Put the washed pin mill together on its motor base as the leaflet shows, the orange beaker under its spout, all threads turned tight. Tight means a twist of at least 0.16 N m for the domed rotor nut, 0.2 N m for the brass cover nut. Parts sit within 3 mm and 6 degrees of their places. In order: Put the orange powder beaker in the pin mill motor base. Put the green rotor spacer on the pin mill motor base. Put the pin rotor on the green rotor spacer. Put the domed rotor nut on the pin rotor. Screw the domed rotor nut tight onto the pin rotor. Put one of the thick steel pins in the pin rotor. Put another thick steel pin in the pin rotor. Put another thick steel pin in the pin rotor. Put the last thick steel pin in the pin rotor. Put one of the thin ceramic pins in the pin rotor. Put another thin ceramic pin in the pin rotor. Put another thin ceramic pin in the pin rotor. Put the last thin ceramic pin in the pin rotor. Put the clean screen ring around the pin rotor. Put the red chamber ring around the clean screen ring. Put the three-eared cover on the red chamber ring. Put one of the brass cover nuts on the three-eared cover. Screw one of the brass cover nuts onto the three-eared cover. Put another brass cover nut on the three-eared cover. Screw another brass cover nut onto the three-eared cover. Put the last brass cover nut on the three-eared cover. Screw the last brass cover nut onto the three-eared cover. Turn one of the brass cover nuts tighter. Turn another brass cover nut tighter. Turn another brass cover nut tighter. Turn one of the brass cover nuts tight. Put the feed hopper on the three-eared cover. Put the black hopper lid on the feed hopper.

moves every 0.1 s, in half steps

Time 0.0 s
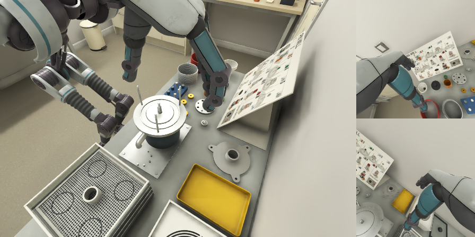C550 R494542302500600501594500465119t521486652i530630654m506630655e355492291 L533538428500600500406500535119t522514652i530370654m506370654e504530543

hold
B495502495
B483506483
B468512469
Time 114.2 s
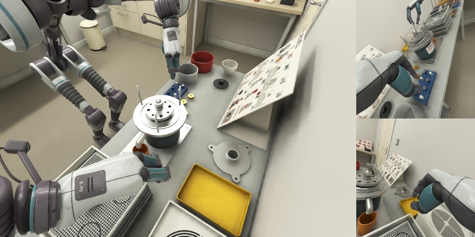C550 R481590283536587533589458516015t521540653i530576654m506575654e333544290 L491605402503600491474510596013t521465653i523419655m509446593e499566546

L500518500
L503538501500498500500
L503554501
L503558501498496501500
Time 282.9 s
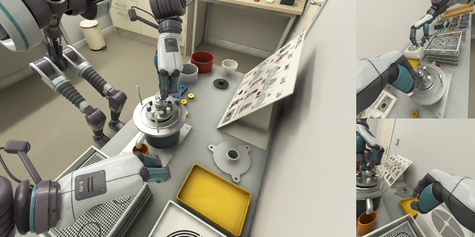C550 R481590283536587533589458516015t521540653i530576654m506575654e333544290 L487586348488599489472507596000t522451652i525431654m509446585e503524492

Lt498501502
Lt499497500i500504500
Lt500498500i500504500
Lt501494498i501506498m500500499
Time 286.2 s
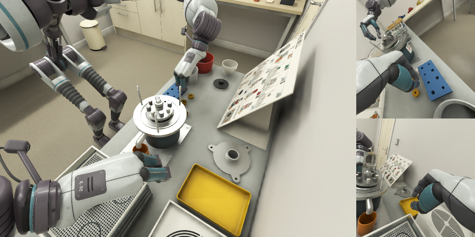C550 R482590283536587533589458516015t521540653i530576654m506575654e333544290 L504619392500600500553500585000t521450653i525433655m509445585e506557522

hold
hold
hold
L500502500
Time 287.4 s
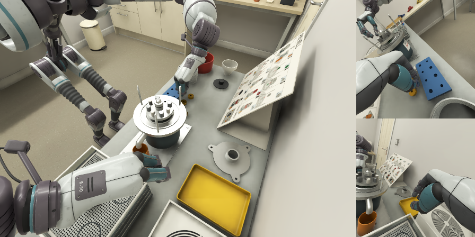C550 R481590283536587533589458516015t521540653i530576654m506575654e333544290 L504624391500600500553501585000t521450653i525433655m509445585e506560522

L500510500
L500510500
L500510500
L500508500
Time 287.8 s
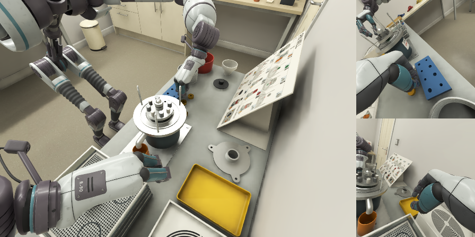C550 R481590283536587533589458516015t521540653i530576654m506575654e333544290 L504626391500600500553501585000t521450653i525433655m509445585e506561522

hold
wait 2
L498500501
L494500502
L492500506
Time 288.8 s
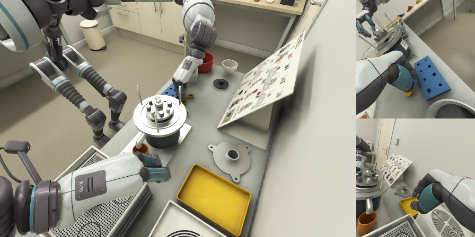C550 R481590283536587533589458516015t521540653i530576654m506575654e333544290 L502626393500600500552501585000t521450653i525433655m509445585e506561524

L489500505
L489500505
L492500506
L492500506
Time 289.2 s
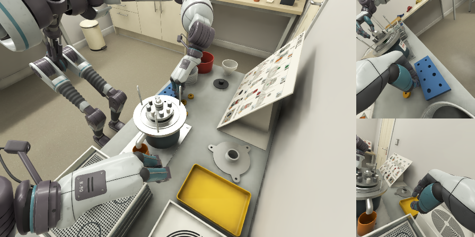C550 R482590283536587533589458516015t521540653i530576654m506575654e333544290 L500626394500600500552501585000t521450653i525433655m509445585e505560525

L492500506
L490500507
L490500507
L493500505
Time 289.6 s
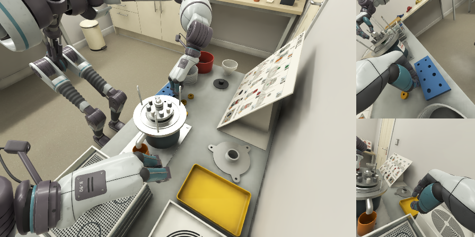C550 R482590283536587533589458516015t521540653i530576654m506575654e333544290 L498627395500600500552501585000t521450653i525433655m509445585e505560526

hold
hold
hold
hold
L500488500
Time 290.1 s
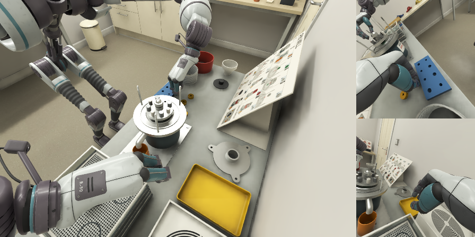C550 R481590283536587533589458516015t521540653i530576654m506575654e333544290 L498627395500600500552501585000t521450653i525433655m509445585e505560527

L502472499
L503456497e501476497
L502450495e501472497
L498460486500494500500
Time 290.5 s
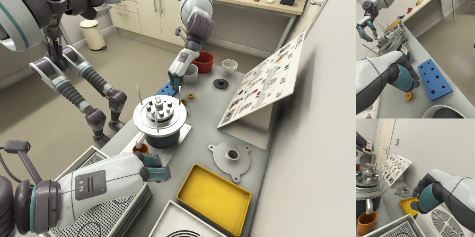C550 R481590283536587533589458516015t521540653i530576654m506575654e333543290 L498619395500600499553501585000t521450653i525433655m509445585e505556527

L494474476500490500500
L494490481500492500500
hold
hold
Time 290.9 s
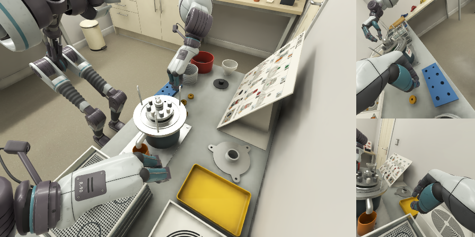C550 R481590283536587533589458516015t521540653i530576654m506575654e333543290 L497615391500600500548501588000t521450653i525433655m509445585e505554524

L501500502500500500500
L500500500
hold
Lt500499500i499499500
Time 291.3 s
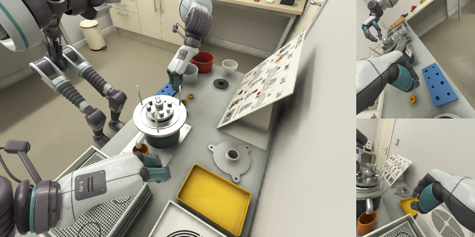C550 R481590283536587533589458516015t521540653i530576654m506575654e333543290 L497615392500600500548501588000t521450653i525433655m509445585e505554524

Lt500512503i498484504m500500501
Lt500531505i497461504m500501504
Lt501545503i498447498m500501506
Lt501542499i499462496m500500506
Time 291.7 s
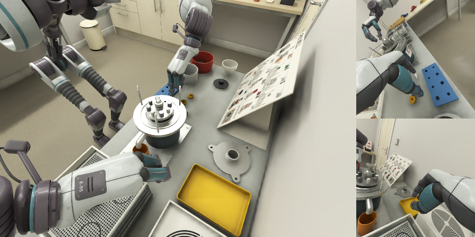C550 R481590283536587533589458516015t521540653i530576654m506575654e333543290 L497615392500600500548501588038t521479658i522395658m509446589e505554524

Lt501530496i500480496
Lt500521495i500490497
Lt499512497
hold
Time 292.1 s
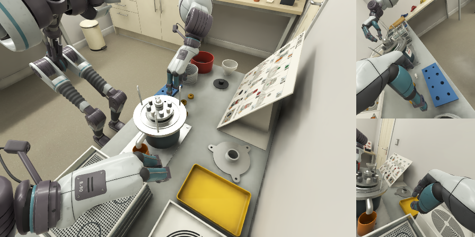C550 R481590283536587533589458516015t521540653i530576654m506575654e333543290 L497615392500600500548501588084t522514652i522372653m509446593e505554524

hold
hold
L496498484500498500500t500497501i500504501
L490496467500496500500t500494501i499507501
L486494452500492500500t500491501i499509501e507486456
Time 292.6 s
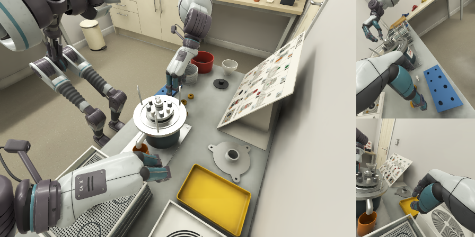C550 R482590284536588533589458516015t521540653i530576654m506575654e333543290 L496615387500600500546501589075t522509653i522381656m509446593e506554522

L486494447500490500500t500490500i500507499
L487492453t500490500i500504498
L490496467500496500500t500489500i500503498
L496498484t500489500i500504499
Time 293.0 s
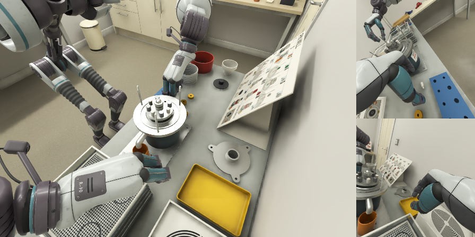C550 R481590283536587533589458516015t521540653i530576654m506575654e333544290 L494614378499600500542500591058t522495653i521388655m509446593e507552513

Lt500490499i500507500
L500500500t500490493i500510495
Lt502489486i501510490
Lt502490482i502509485
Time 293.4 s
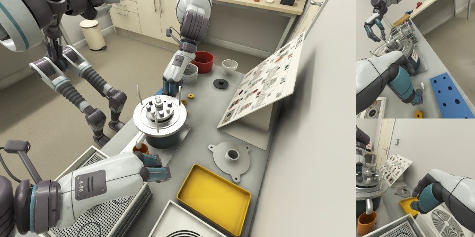C550 R482590283536587533589458516015t521540653i530576654m506575654e333544290 L494614378500600500542500591039t523482646i522400649m509446593e507552513

Li503508486
Lt500494494i502509491
Lt500494498i501503496
Lt500496499i500503499
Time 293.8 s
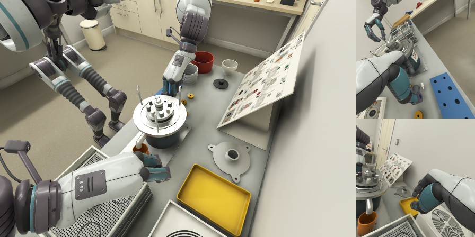C550 R482590283536587533589458516015t521540653i530576654m506575654e333544290 L494614378499600500542501591024t524473633i525411635m509446593e507552513

Lt500499500
hold
L502506499501500502500i500501500
L504516498501500506500t501497499i501504499m500500498
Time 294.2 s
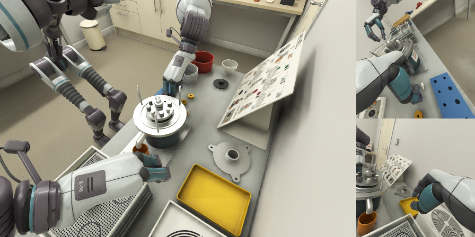C550 R481590283536587533589458516015t521540653i530576654m506575654e333544290 L494614378499600500542501591022t524472633i525413635m509446593e507552513

L506530498500500515500t500499500i500500501m500500501
L508540499499498522500i500499500m500500501e500542496
L508542499499498524500
L508538499500500520500i500499500
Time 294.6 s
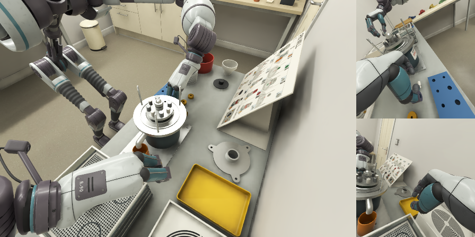C550 R482590283536587533589458516015t521540653i530576654m506575654e333544290 L495622378483599499541507591021t524471633i525413635m509446593e507560512

L506534498499500513500
L502528499
L500518500
hold
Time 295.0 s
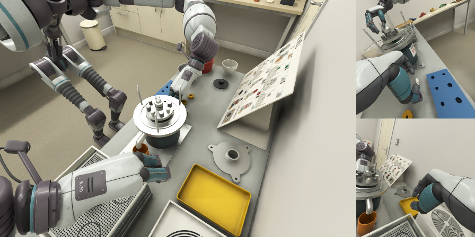C550 R481590283536587533589458516015t521540653i530576654m506575654e333544290 L495627378479598499540509591021t524471633i525412635m509446593e507566511

hold
L500500500
hold
L500504500
L500508500
L498510501
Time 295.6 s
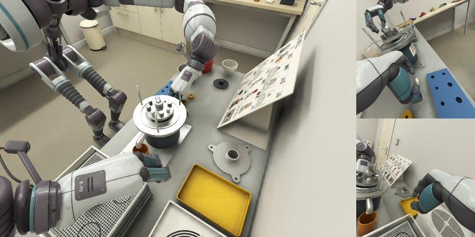C550 R481590283536587533589458516015t521540653i530576654m506575654e333544290 L495628378480598499540509591021t524471633i525412635m509446593e507567511

L498512501
L498512501e500498500
L498512501503500501500
L498510501
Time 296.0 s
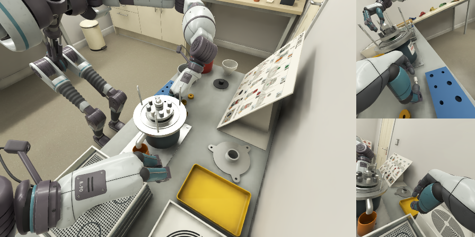C550 R482590283536587533589458516015t521540653i530576654m506575654e333544290 L494630378479598500540509591021t524471633i525412635m509446593e507567511

L498510501500500500500
L500508500
L500506500
L500506500
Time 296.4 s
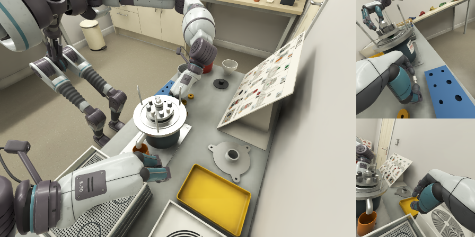C550 R482590283536587533589458516015t521540653i530576654m506575654e333544290 L494632378479598500540509591021t524471633i525412635m509446593e507568511

L500506500
L500504500
L500504500
L500506500
L500500500
hold
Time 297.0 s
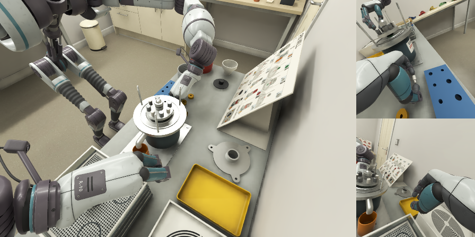C550 R481590283536587533589458516015t521540653i530576654m506575654e333544290 L494633378480598500540509591021t524471633i525412635m509446593e507568511

hold
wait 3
Lt501499500i500501500
L500500500500502500500t500496500i500504500
L500500500500504500500t500492500i501507500
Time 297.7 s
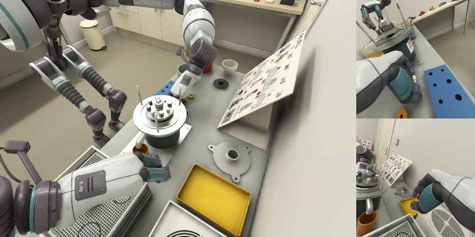C550 R481590283536587533589458516015t521540653i530576654m506575654e333544290 L494633378480598500541509591019t524470633i525414635m509446593e507568511

Lt500490500i501510500
Lt500491500i501510500
Lt500499500i500501500
L500502500t500504498i500501498m500500499
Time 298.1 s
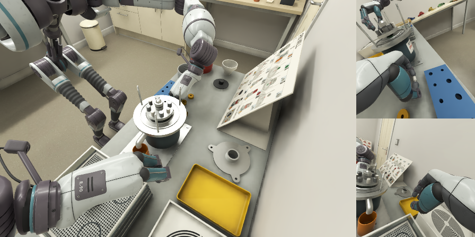C550 R481590283536587533589458516015t521540653i530576654m506575654e333544290 L494632378479598500542509590009t524463634i526421636m509446593e507568510

Lt501502497i501503497m500500496
Lt501499498i501504498
Lm500500496
Lt500496500i500504500m500500496
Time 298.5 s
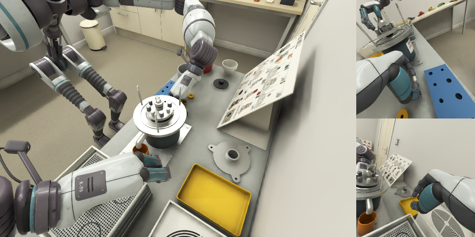C550 R481590283536587533589458516015t521540653i530576654m506575654e333544290 L494633378479598500542509590010t525465632i527422634m509446589e507569510

Lt499496499m500500496
Li501505499m500500496
L500500500t500495498i501506498m500500496
L500498500m500500496
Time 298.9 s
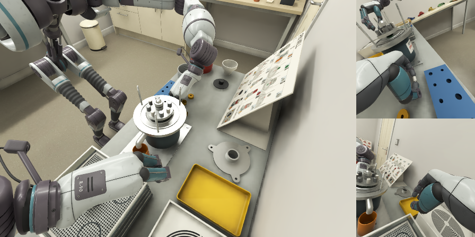C550 R481590283536587533589458516015t521540653i530576654m506575654e333544290 L494633378479598500542509590010t524464633i526423635m509445584e507569510

L500492500
L500488500m500499497
L500484500
L500486500
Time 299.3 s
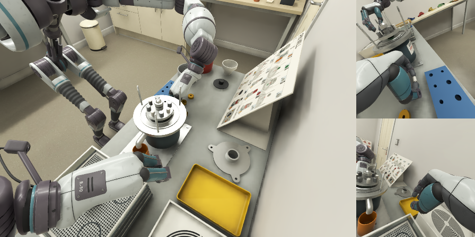C550 R481590283536587533589458516015t521540653i530576654m506575654e333544290 L494630378480598500542509590010t524464633i526423635m509445580e507568510

L500486500
L500486500
L500484500
L500490500
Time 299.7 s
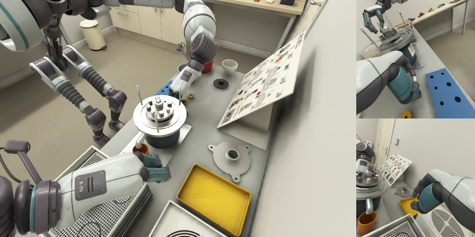C550 R482590283536587533589458516015t521540653i530576654m506575654e333544290 L494627378479598500542509590010t524464633i526423635m509444579e507567511

L500496500
hold
hold
L512496502500494500500
L521492504500486500500
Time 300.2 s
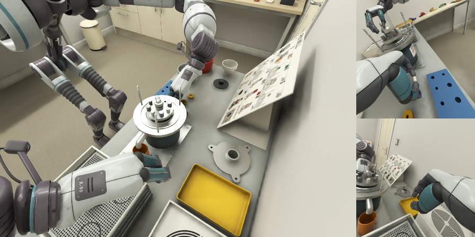C550 R481590283536587533589458516015t521540653i530576654m506575654e333544290 L495627378479598500541509591010t524464633i526423635m509444579e507566511

L526490504500476500500e499480524
L524492505500468500500e498472531
L519490505500464500500e497472534
L519492505500462500500e497470534
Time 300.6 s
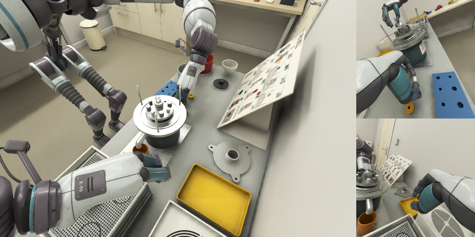C550 R481590283536587533589458516015t521540653i530576654m506575654e333543290 L500624379480598495517508598010t524464633i526423635m509444579e507561517

L517494504500462500500e497466529
L517492504499460498500
L517492504499460498500
L517492504499462498500
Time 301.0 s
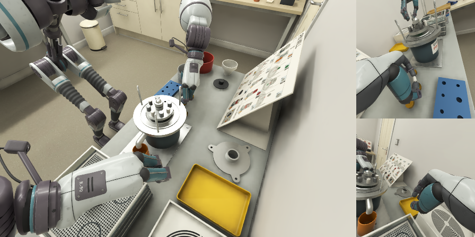C550 R481590283536587533589458516015t521540653i530576654m506575654e333544290 L504623379482598490489508599010t524464633i526423635m509444579e506554522

L517494504500462500500
L519492503500460500500e497468512
L519494503500460500500e497474508
L517492504499462498500e498486505
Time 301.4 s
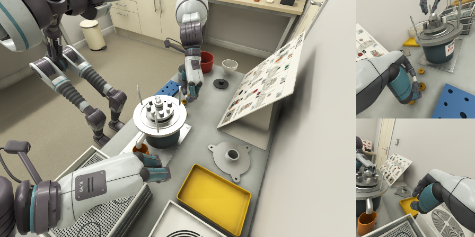C550 R481590283536587533589458516015t521540653i530576654m506575654e333544290 L508621380486598485461508592010t524464633i526423635m509444579e505548525

L517494504499462498500e499498503
L517496504500460500500e500504500
L518492501500460500500
L516494502502460499500
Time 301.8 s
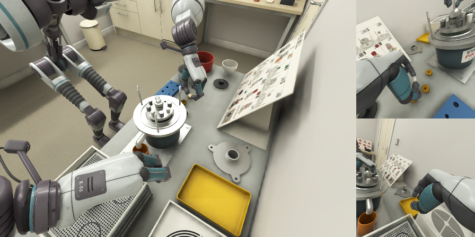C550 R481590283536587533589458516015t521540653i530576654m506575654e333543290 L512620381490598481437509577010t524464633i526423635m509444579e505548525

L516496502502460499500
L516496502499460498500
L518498501499462498500e504502479
L519498503502462499500e504496474
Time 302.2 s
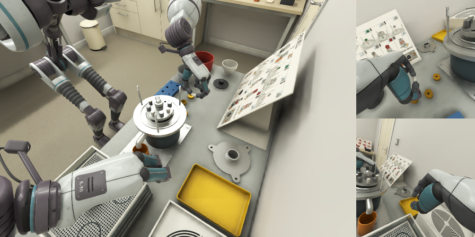C550 R482590283536587533589458516015t521540653i530576654m506575654e333544290 L516619381496598479418509556010t524464633i526423635m509444579e506550522

L519498503502460499500e505498470
L518498501502460499500e505500465
L516502502502462499500e505502461
L516502502502462499500e505502461
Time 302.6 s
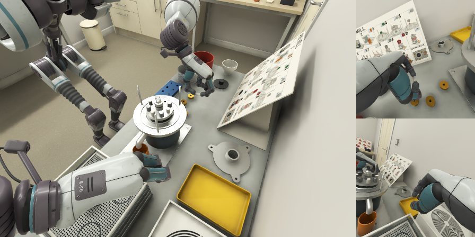C550 R481590283536587533589458516015t521540653i530576654m506575654e333543290 L520619381502598479405509531010t524464633i526423635m509444579e507550516

L516504502502460499500e505502455
L518504501502460499500e504502453
L518506501502460499500e503504451
L516510502502460499500e503506455
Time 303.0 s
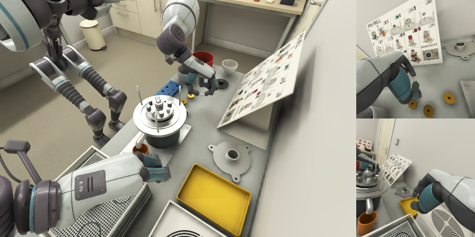C550 R481590283536587533589458516015t521540653i530576654m506575654e333544290 L524620382509598480400509502010t524464633i526423635m509444579e508551507

L515512500502462499500e502508454
L513514501503462501500e500508450
L513514501503460501500e500510448
L513512499500460500500e499512451
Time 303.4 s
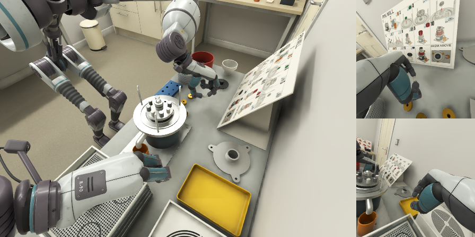C550 R482590283536587533589458516015t521540653i530576654m506575654e333543290 L528622382513598484404509474010t524464633i526423635m509444579e508552498

L511516500502462499500e498516449
L512520502502464499500e497518451
L511526500502470499500e497520462
L512526502500476500500e497520467
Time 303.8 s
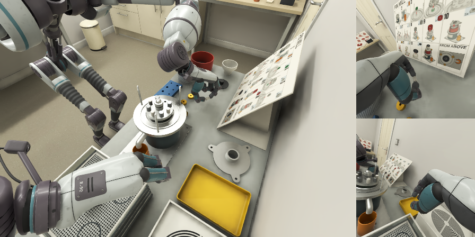C550 R482590283536587533589458516015t521540653i530576654m506575654e333544290 L530626383517598487413509452010t524464633i526423635m509444579e507556489

L505528502500486500500
L503526501
L500516500502500499500
hold
